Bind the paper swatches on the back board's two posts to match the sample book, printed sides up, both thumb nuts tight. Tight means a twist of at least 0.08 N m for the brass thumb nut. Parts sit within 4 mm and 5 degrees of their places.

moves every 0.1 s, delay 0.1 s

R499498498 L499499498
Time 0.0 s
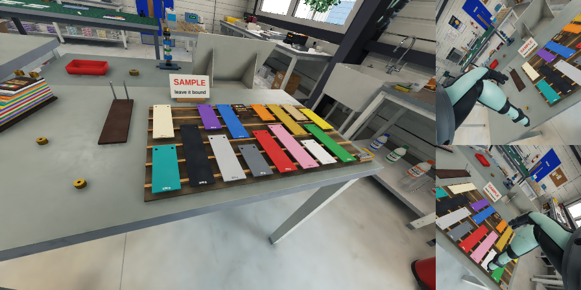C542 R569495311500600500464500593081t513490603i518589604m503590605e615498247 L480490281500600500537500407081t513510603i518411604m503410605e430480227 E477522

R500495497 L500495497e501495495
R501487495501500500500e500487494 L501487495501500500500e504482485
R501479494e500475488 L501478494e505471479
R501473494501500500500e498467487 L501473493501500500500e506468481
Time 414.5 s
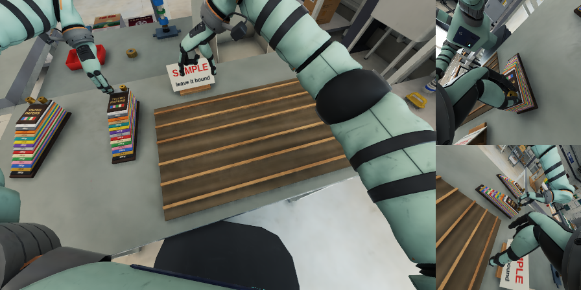C561 R486567343500600500400500498050t513497604i512582605m505536562e555547295 L413581347501600501457500590011t513472605i520450605m505448605e402528296 E509549

L503497498500551502500t499492498i500502500m500503499
L502497497500551502500i499501500m500504499
L501498496500550501500t499491497i499502499m500505498
L501498496500550501500t499492498m500504499
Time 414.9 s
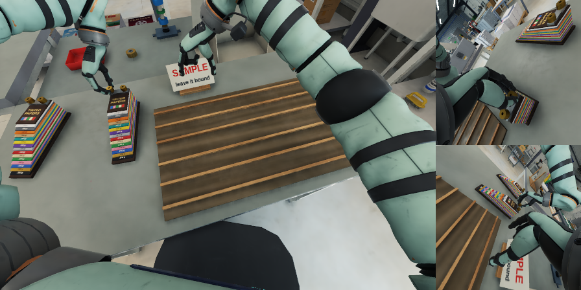C561 R486567343500600500400500498050t513497604i512582605m505536562e555547294 L413581347501600500533499594010t513472605i520450605m505448605e409520299 E509549

L501497497500551501500t498494498i500501499m500502499
L501497498500551501500t498495498
L501498498500550501500
L501498497500550500500t498492498m500504499
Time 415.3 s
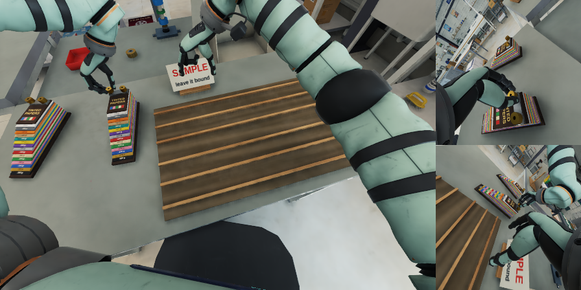C561 R486567343500600500400500498050t513497604i512582605m505536562e554547295 L413581347500600500593500536011t513473604i520450604m506448605e404512292 E509549

L500497497500550500500t499488496i499503499m499505498
L500497497500550500500t499484495i499505499m499508497
L501498497501550500500t499486495
L501498497501550499500t499488496
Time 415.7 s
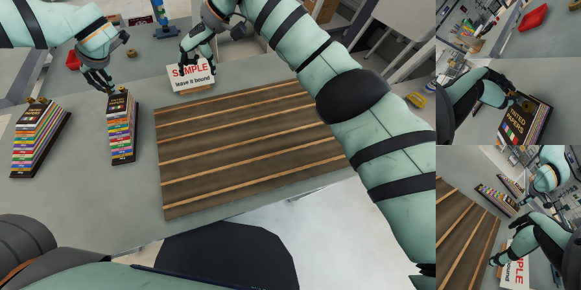C561 R486567343500600500400500498050t513497604i512582605m505536562e554547295 L413581346500600499592500460008t513470604i520451605m505448605e392511280 E509549

L500497498500550499500t498490497i499503499m500506498
L500498498500550500500t498492497i500502499m500505498
L500498498501546500500t498493498i500501500
L500497498501529499500t498495498i500499500m501504498
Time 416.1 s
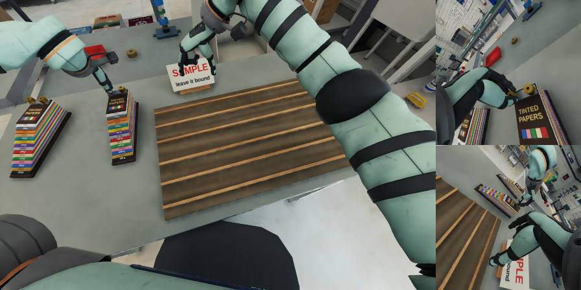C561 R486567343500600500400500498050t513497604i512582605m505536562e555547295 L413581346499600499548500412009t513471604i520451605m504448605e383515269 E509549

L500497499t497496499m501503499
Lt498496499
Li500501500
hold
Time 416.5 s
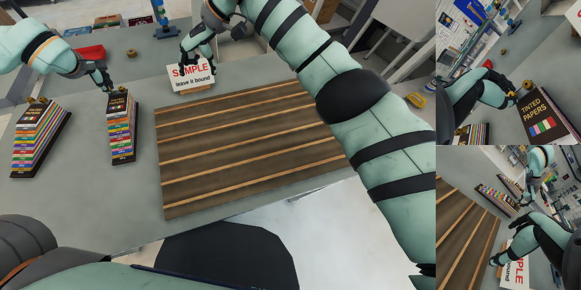C561 R486567344500600500400500498050t513497604i512582605m505536562e555547295 L413581346500600500532500405011t512472605i520450605m505448605e380517264 E509549

Lt500498500i500501500m500501500
Lt500501500i500499500m500499500
Lt500501500i500498500m500499500
Lt500502500i500497500m500498500
Lt500502500i500497500m500497500
Lt500504500i500496500m500496500
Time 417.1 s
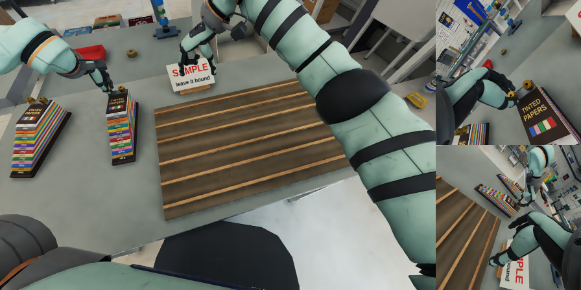C561 R486567343500600500400500498050t513497604i512582605m505536562e555547295 L413581346500600500533500405015t513475605i520448605m506446606e379517264 E509549

Lm500498500
Li500497500
hold
hold
hold
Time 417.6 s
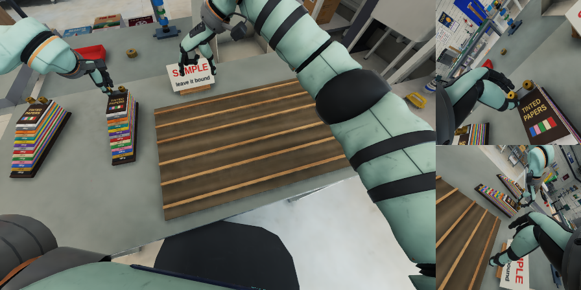C561 R486567343500600500400500498050t513497604i512582605m505536562e555547295 L413581346500600500533500405022t513478605i520444605m506443606e379517264 E509549

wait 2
L501497499500499500500
L501494499500494500500
L501491499500485500500
L501491499500469501500e516487522
L501493499500455501500e526482533
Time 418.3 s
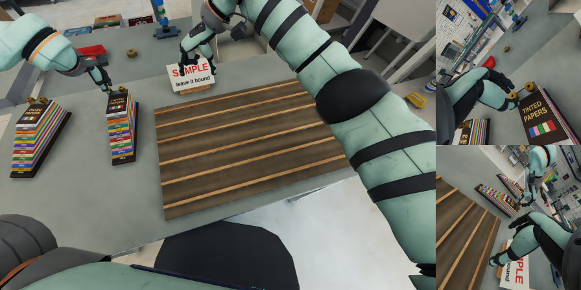C561 R486567344500600500400500498050t513497604i512582605m505536562e555547295 L413580346500600500543500410022t513478605i520444605m506443606e381516265 E509549

L502495500500448501500
L502497500500447501500
L501498499500447501500
L501498498500447500500
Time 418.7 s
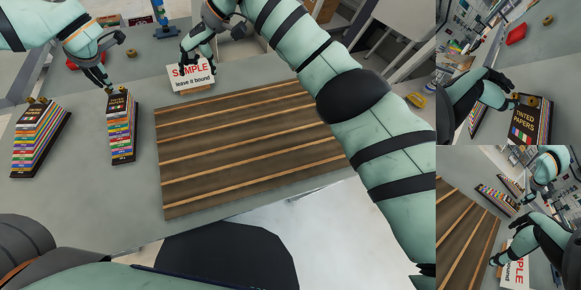C561 R486567343500600500400500498050t513497604i512582605m505536562e554547295 L413578346500600500596500473022t513478605i520444605m506443606e396509283 E509549

L501498499500447500500
L501498499499448501500
L501498499499448501500
L501498499500448500500
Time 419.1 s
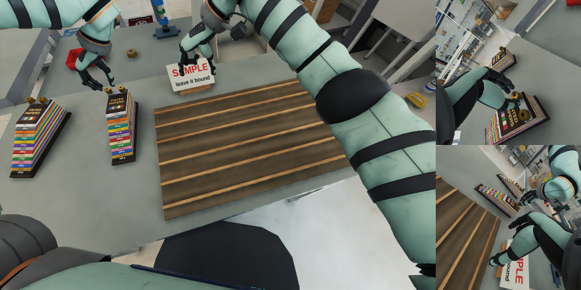C561 R486567343500600500400500498050t513497604i512582605m505536562e554547295 L413578346500600500586500552022t513478605i520444605m506443606e407512294 E509549

L500499499500448500500
L500499499500448500500
L500498499500449501500
L500498498500449501500
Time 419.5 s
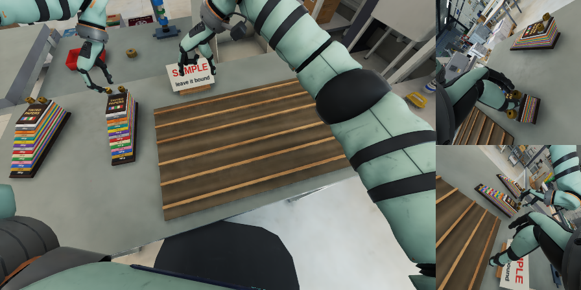C561 R486567343500600500400500498050t513497604i512582605m505536562e554547295 L413578347500600500521500598022t513478605i520444605m506443606e410519299 E509549

L501499498501448500500
L500499498501448500500
L499499497500449500500
L499499496501448499500
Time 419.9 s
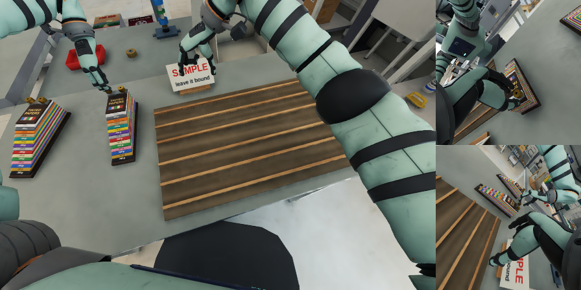C561 R486567343500600500400500498050t513497604i512582605m505536562e555547295 L413578347499600500444500583022t513478605i520444605m506443606e400527294 E509549

L500498497501448500500
L501497497501447500500
L502498498502447499500
L502497498502448499500
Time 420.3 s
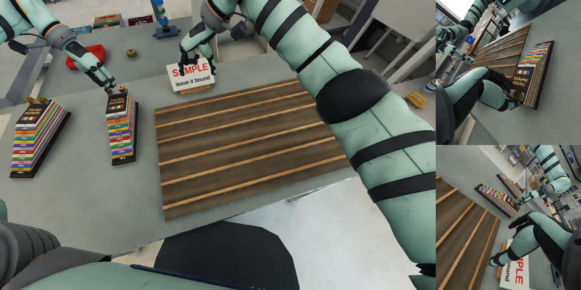C561 R486567343500600500400500498050t513497604i512582605m505536562e555547295 L413578346499600499404499527022t513478605i520444605m506443606e388529283 E509549

L501497498502448500500
L501497498502447500500
L502497498502448499500
L503497498502452499500
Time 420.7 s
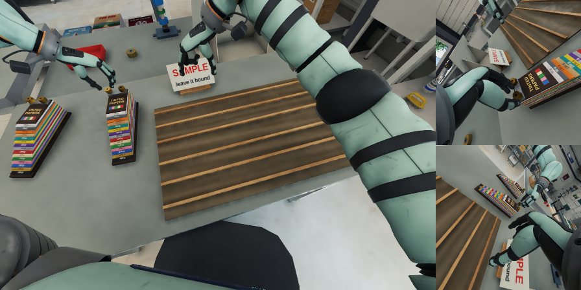C561 R486567343500600500400500498050t513497604i512582605m505536562e555547295 L413578346499600498415498448022t513478605i520444605m506443606e378525266 E509549

L503497498502471499500
L503497499502490500500
hold
L502498499501501500500
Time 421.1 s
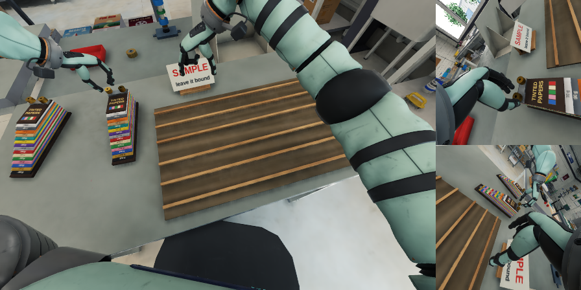C561 R486567344500600500400500498050t513497604i512582605m505536562e555547295 L413578346500600499448500415022t513478605i520444605m506443606e376523259 E509549

hold
hold
L501501497t500495500i500502501m500503500
L501505496t500494500i500504501m500506500
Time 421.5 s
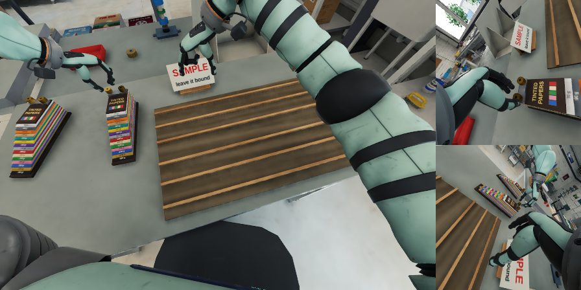C561 R486567343500600500400500498050t513497604i512582605m505536562e555547295 L413578346500600500447500415022t513478605i520444605m506443606e376523258 E509549

L500506497i500505500
L500505498t500494498i500503499m500503499
L501503498t500498499i500502499
Li500501500m500502499
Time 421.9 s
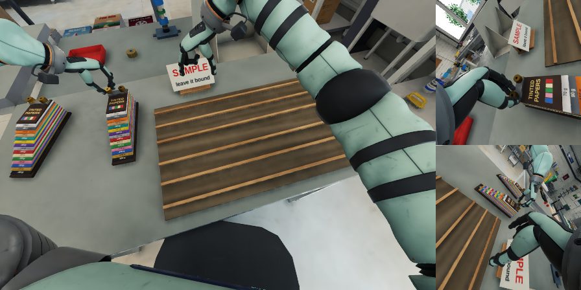C561 R486567343500600500400500498050t513497604i512582605m505536562e555547295 L413581345500600500447500415013t513473605i520448605m506448606e376523258 E509549

Lt500498499
L501499499500503500500t501490497i499504499m500505498
L501499499499521501500t501482494i499507497m499508497
L500499500499540501500t501480493i499508497m499509496
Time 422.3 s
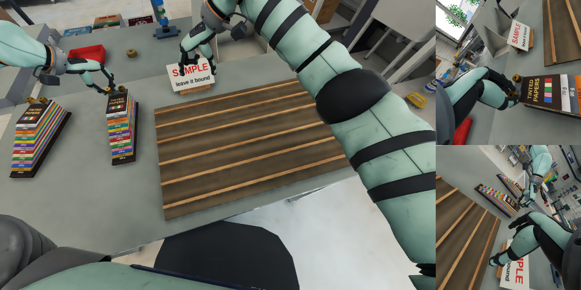C561 R486567344500600500400500498050t513497604i512582605m505536562e555547295 L413581345500600500442500419010t514472604i520450605m506448605e376524260 E509549

L500499500500549500500m499510496
L501499501501550499500t500483493i499505498
L501499501500550500500t499485494m500509496e520512542
L502499501500551500500t498487495i499503499m501508497
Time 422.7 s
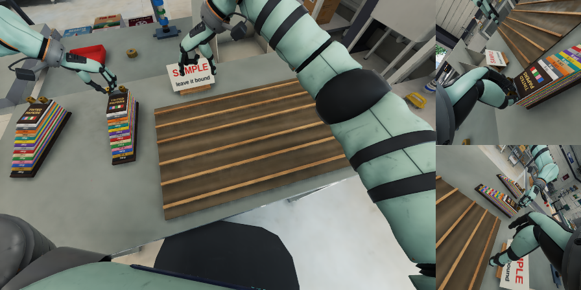C561 R486567344500600500400500498050t513497604i512582605m505536562e555547295 L413581346500600500402500479007t515470604i520452604m504448605e381529274 E509549

L502498500500551501500t498489496
L502499500500550501500i499503499
L502499500499550501500t498489496i499502499m500508497
L503498499499550502500t497490496m499507497
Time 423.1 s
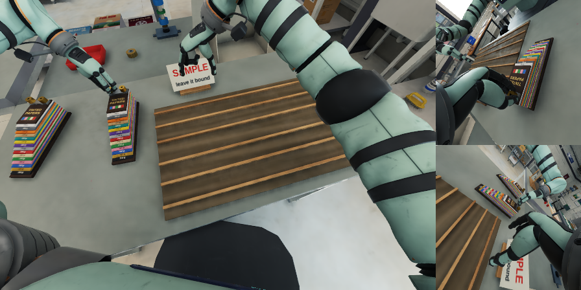C561 R486567343500600500400500498050t513497604i512582605m505536562e555547295 L413581346501600501411500545009t515471604i520451604m506448605e390531286 E509549

L503498499500549502500t498490497i499501500
L503498499500550501500t498488496i499502500
L502498498500550501500t498485495i499504499m500508497
L502498498500550502500
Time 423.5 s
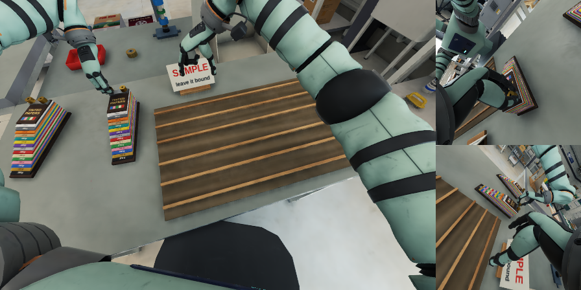C561 R486567343500600500400500498050t513497604i512582605m505536562e555547295 L413581346502600500476500597009t514471604i519451605m505448605e406525298 E509549

L502498498500551502500t498486495i500503499
L501498497500551501500t498487495i500502499m500507497
L501498497500550501500t498489496i500501499m500506497
L501498497501550501500m500506498
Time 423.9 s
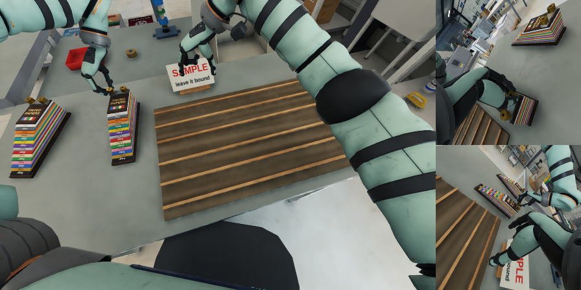C561 R486567343500600500400500498050t513497604i512582605m505536562e554547295 L413581346501600500542500591008t514471604i520452604m505448605e409519298 E509549

L500498498501550501500i500501500
L500498498500550501500t498487496i499502500m500508497
L500498498500550500500t498486495i499503499m500509496
L500498498501550500500
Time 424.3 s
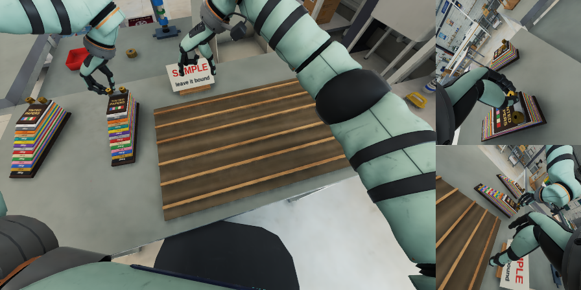C561 R486567343500600500400500498050t513497604i512582605m505536562e554547295 L413581346500600499596500526009t513471604i520451605m505448605e401512289 E509549

L500498498501550500500t498488496i500502499m500507497
L500498498500550500500t498489496i500501500
L500498498500550499500
L500498498501550499500
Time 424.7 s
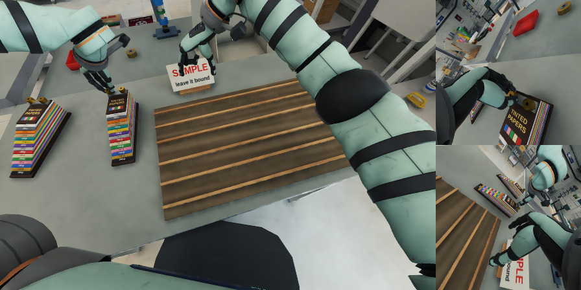C561 R486567343500600500400500498050t513497604i512582605m505536562e554547295 L413582346500600499588500452009t513471604i520451604m506448605e388513277 E509549

L500498499501551499500t498490496
L500498499501547499500t498490497i499500500
L500498499501529500500
Lt499488496
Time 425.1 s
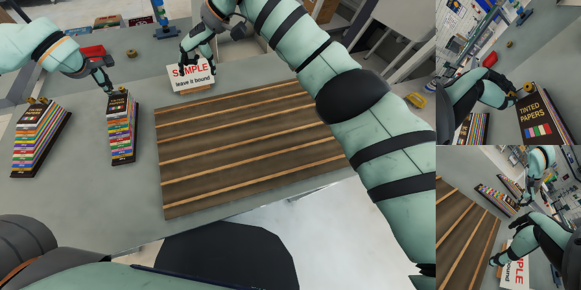C561 R486567344500600500400500498050t513497604i512582605m505536562e554547295 L413582346500600499540499408009t513472604i520451604m506448605e380517266 E509549

L501498500501501499500
hold
hold
Lt499492498m499505498
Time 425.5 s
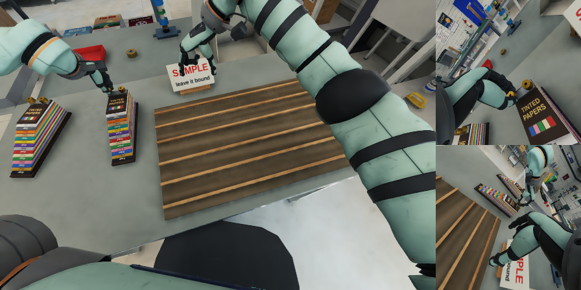C561 R486567344500600500400500498050t513497604i512582605m505536562e555547295 L413582346500600500532500405009t512472604i519451605m506448605e379518264 E509549

Lt500497499m500502499
Lt500501500i500499500m500499500
Lt500501500i500498500
Lt500501500i500497500m500498500
Lt500502500i500497500m500497500
Lt500503500i500496500m500496500
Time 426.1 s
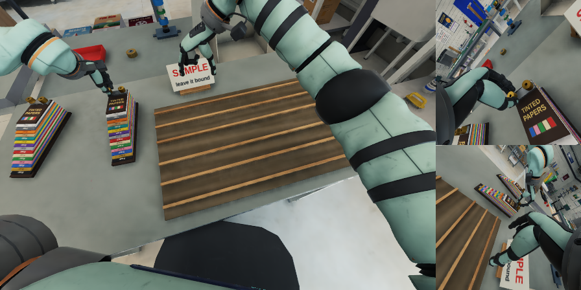C561 R486567344500600500400500498050t513497604i512582605m505536562e555547295 L413582346500600500532500405014t512474604i519449605m506446605e379518264 E509549

Lt500503499m500498500
Lt500502500
Lt500502500i500498500
hold
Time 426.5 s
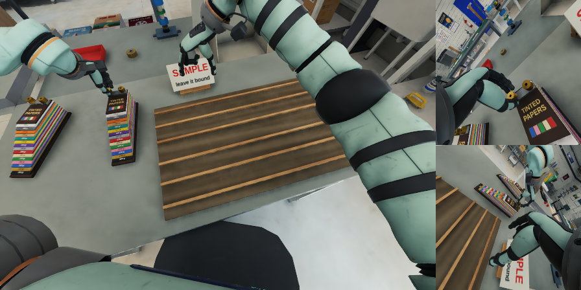C561 R486567343500600500400500498050t513497604i512582605m505536562e555547295 L413582346500600500532500405021t512478604i519445605m506443605e379518264 E509549

Li501498501
L500497499500499500500
L500493499500494500500m500499500
L501490499500485500500
L502491499500469500500
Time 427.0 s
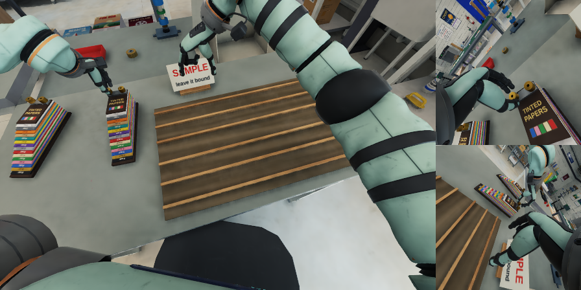C561 R486567344500600500400500498050t513497604i512582605m505536562e555547295 L413580346500600500543500410023t512478604i520443606m506443605e380517265 E509549

L502493499499455501500e525484534
L502496500499448501500e532483539
L502497500500447501500e534489539
L501498499500447501500
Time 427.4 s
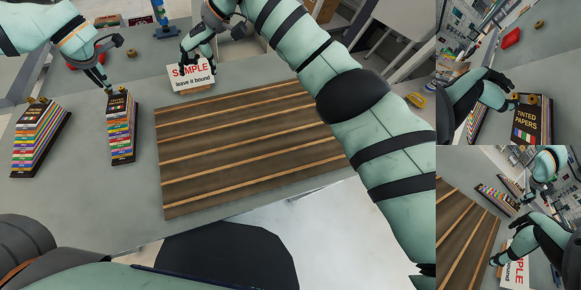C561 R486567343500600500400500498050t513497604i512582605m505536562e554547295 L413578346501600500589499454023t512478604i520443606m506442605e388512276 E509549

L501498498500447501500
L501498499500447501500
L501499500499447501500
L501499499499448501500
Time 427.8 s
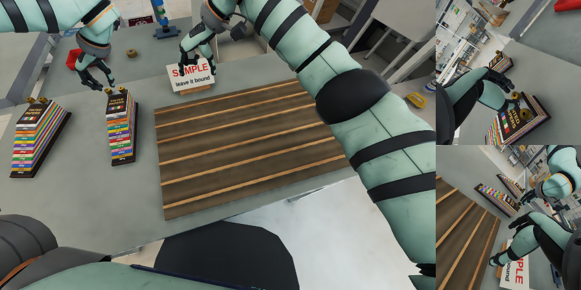C561 R486567343500600500400500498050t513497604i512582605m505536562e554547295 L413578346501600500590500543023t512478604i520443606m506442605e404512292 E509549

L501498499500448501500
L500498499501448500500
L500499499501449500500
L500499498500449500500
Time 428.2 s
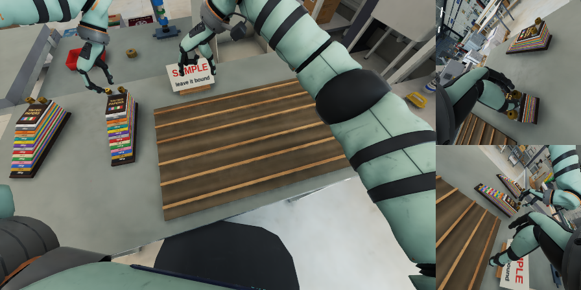C561 R486567343500600500400500498050t513497604i512582605m505536562e554547295 L413578346500600500531500595023t512478604i520443606m506442605e409518298 E509549

L500498498500448500500
L500498498500448500500
L500499497500448500500
L500500497500448500500
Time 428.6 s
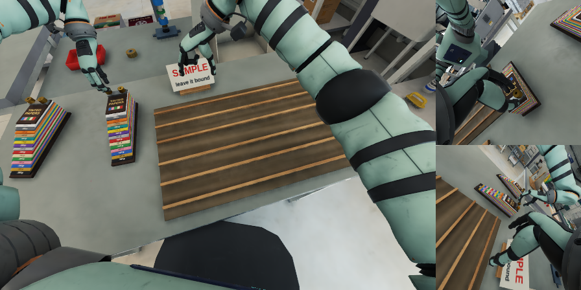C561 R486567343500600500400500498050t513497604i512582605m505536562e555547295 L413578346500600500453500588023t512478604i520443606m506442605e403526296 E509549

L500499497501448500500
L500498497501448500500
L500497497501448499500
L501497498502448499500
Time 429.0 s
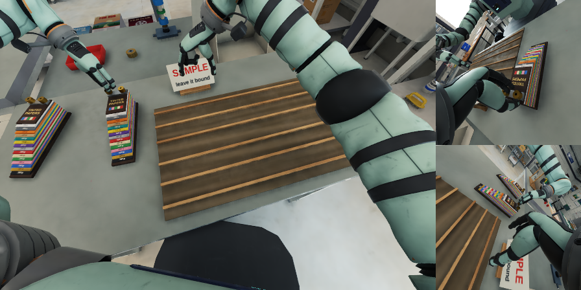C561 R486567343500600500400500498050t513497604i512582605m505536562e555547295 L413578346499600499404500527023t512478604i520443606m506442605e387530283 E509549

L502497498502447500500
L502497498502447500500
L502497498502448500500
L502498498502448499500
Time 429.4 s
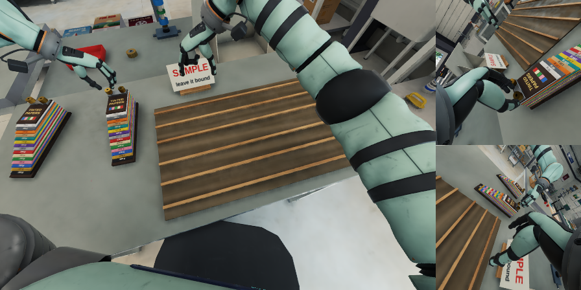C561 R486567343500600500400500498050t513497604i512582605m505536562e555547295 L413578346499600498410498457023t512478604i520443606m506442605e379528269 E509549

L503497498502451499500
L503497498502471499500
L503497499502491500500
L502498499501499500500
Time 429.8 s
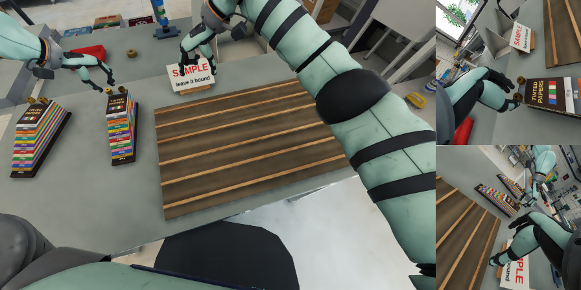C561 R486567344500600500400500498050t513497604i512582605m505536562e555547295 L413578346500600500447500415023t512478604i520443606m506442605e376523259 E509549

hold
hold
L501502497t500498500i500504500m500502500
L501505496t500495500i500506500m500505500
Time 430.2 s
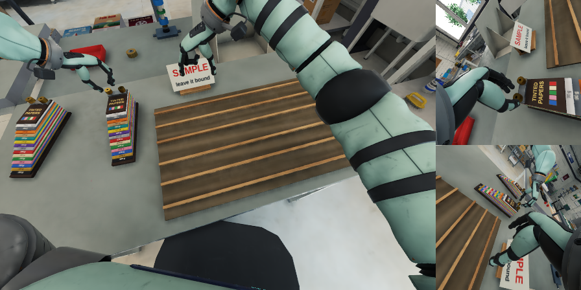C561 R486567343500600500400500498050t513497604i512582605m505536562e555547295 L413579346500600500447500415022t512478604i520444606m506443605e376523258 E509549

L501506497
L501506498t500496500m500505500
Lt501497499i499503499m500501499
Lt502487495i499507497m499505497
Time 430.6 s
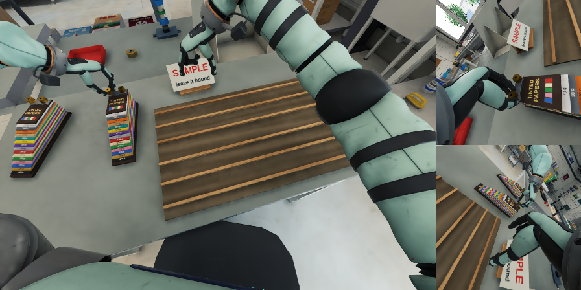C561 R486567344500600500400500498050t513497604i512582605m505536562e555547295 L413582345500600500447500415013t512474604i520449605m506448605e375523258 E509549

Lt503477490i498512495m499509495
L501499499500503500500m499509496
L501498500500521501500m500510496
L500498500500540501500t501477490i498510496m500512495
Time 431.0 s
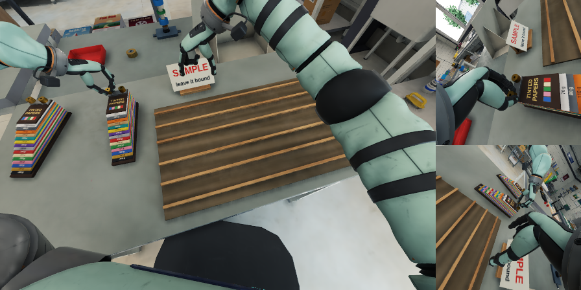C561 R486567344500600500400500498050t513497604i512582605m505536562e555547295 L413582345499600500436499423007t515470603i520453604m505448604e376524260 E509549

L500499501500548500500t500475488i498510496m500513494
L500498501500551500500
L501498500500551500500t499477490m499514494e519515541
L502499501500550500500t499481492i498508497m500511495
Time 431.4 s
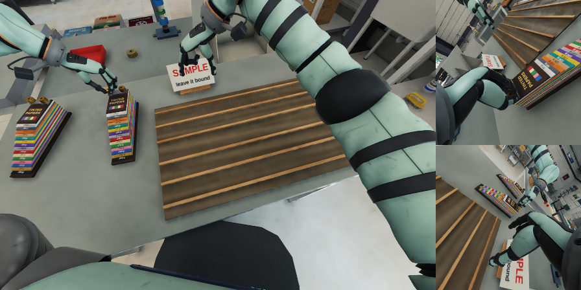C561 R486567344500600500400500498050t513497604i512582605m505536562e555547295 L413582345500600501401500489006t515470603i520454604m505448604e381530273 E509549

L502499501499550500500t498484493i498506498m500510496
L503499500499551501500t497488495i499503499m501508497
L503498500500551501500t497490497i499502500m500507498
L503498500500550501500t497492497i500501500m500506498
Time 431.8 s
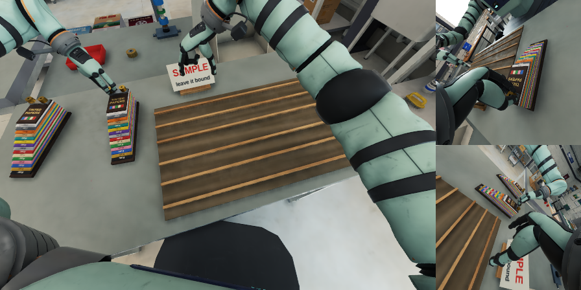C561 R486567343500600500400500498050t513497604i512582605m505536562e555547295 L413582346501600501415500553007t513470603i520454604m505448604e390532286 E509549

L504498499500550501500t498492498
L504498499500551501500t498493498i499500500m500505499
L503498499500550501500i500499500m500505498
L503498498500550501500t498493498
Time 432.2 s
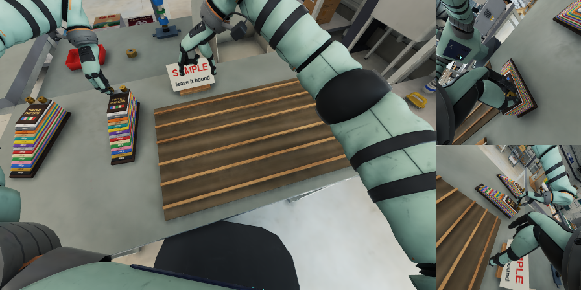C561 R486567343500600500400500498050t513497604i512582605m505536562e555547295 L413582346501600501476499597008t513472604i520454604m505448605e403527297 E509549

L502498497499551501500t497493498
L502498497499551501500
L502498498500550501500t498491497
L501498498500550501500
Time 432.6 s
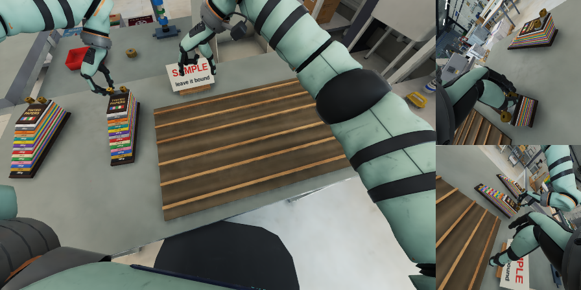C561 R486567343500600500400500498050t513497604i512582605m505536562e554547295 L413582346501600500558500581009t512472604i520453604m505449604e407518297 E509549

L501498497500551500500i499501500
L501498497500551500500t498490497m500505498
L501498497500550500500t498489496i499502499m500506497
L501498498500550500500
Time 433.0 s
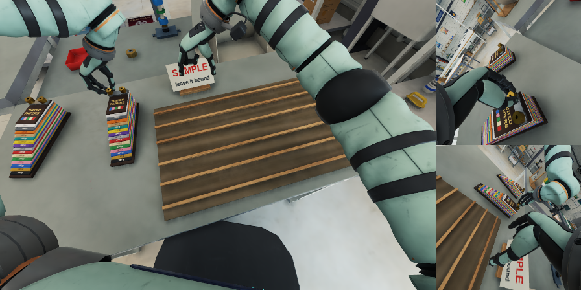C561 R486567343500600500400500498050t513497604i512582605m505536562e554547295 L413582346500600500596500526009t512472604i519453605m505448605e402513291 E509549

L500498498500550500500
L500498498500550500500t498488496i500503499m499507497
L500498498500550500500t499486495i500504499m499509497
L500498498500550499500t499485495
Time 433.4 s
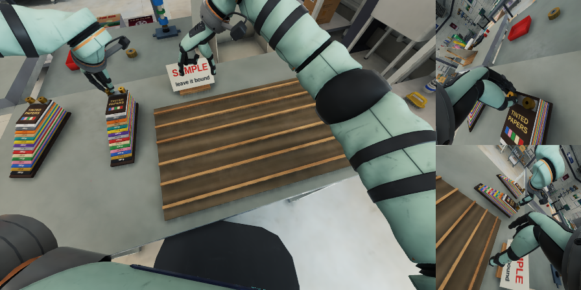C561 R486567343500600500400500498050t513497604i512582605m505536562e554547295 L413582346499600499583500444008t512471604i520454604m505448604e388513277 E509549

L500498498500551499500m500510496
L499498498501547500500t499486495i499501500m500509496
L499498499501529500500t499489496i499500500m500507497
Lt499491497i500499500m500506498
